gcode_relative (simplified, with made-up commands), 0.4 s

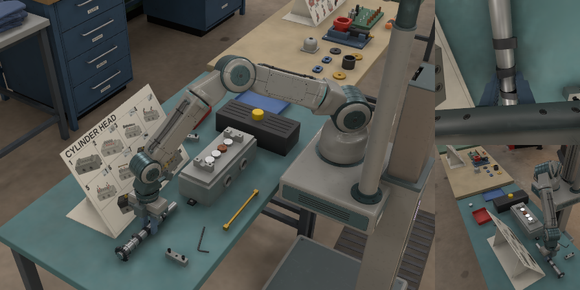R 444 524 21, 0 5 -100, -100 0 0, 24. Camera -289 1296 1144, 43 -66 -61, -84 -54 0

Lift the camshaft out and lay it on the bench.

G91 G1 X0.0 Y0.6 Z-2.9 A-0.2 B0.1 C-0.5 S41.7
